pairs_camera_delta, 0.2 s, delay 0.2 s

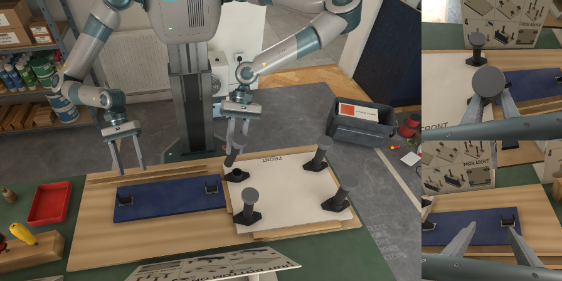R -281 104 969, 24 97 6, -96 23 18, 76. L 80 35 925, -13 96 23, -97 -7 -24, 30. Base. Camera 1749, -3 -69 -73

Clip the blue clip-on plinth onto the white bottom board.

R: position x=-36 y=+21 z=+16 rotation rx=-8.2 ry=-11.7 rz=+6.5 | L: position x=+13 y=+8 z=+7 rotation rx=-3.5 ry=+14.0 rz=-5.0 grip=-30 | base forward=+0 left=+0 turn_left=+0.0
